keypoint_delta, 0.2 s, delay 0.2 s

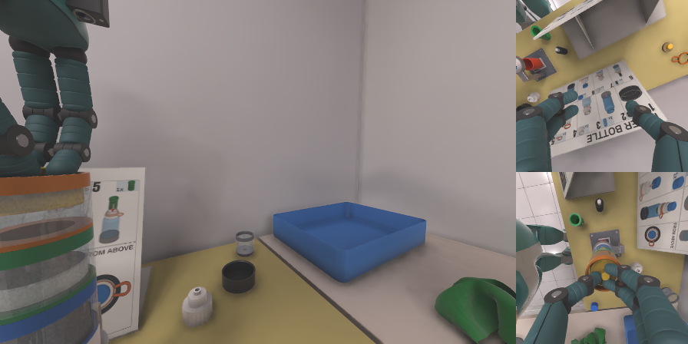R -153 0 115, 0 100 0, -38 0 92, 1, tips 0 -9 146, 12 11 147, -12 8 147. L -477 -58 146, 1 100 0, -100 1 1, 67, tips 0 43 145, 12 -42 146, -12 -42 147. Base. Camera 281, 0 7 100, 100 0 0

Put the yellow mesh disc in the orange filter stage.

R500504500499499504502499496t500503499i500497499m500497499 L500500500496500500505500500t500501500i500500500m500499500 B500500500
